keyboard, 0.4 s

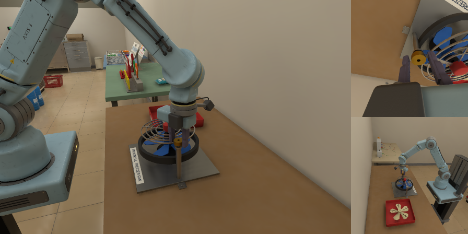R 18 288 468, 0 100 0, -78 0 63, 35. Base. Camera 429, -1 41 91, 100 2 0

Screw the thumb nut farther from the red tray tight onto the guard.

> d2 w15 q51 l1
